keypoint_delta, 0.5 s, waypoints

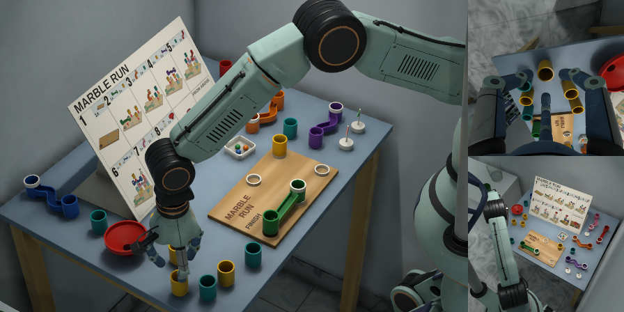R -118 1117 996, 0 100 0, -30 0 95, 48, tips 0 -32 146, 28 16 147, -28 16 146. Base. Camera 1202, -1 65 76, 100 1 0

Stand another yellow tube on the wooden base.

R500539501499500506502500494t500505500i494496499m505498500
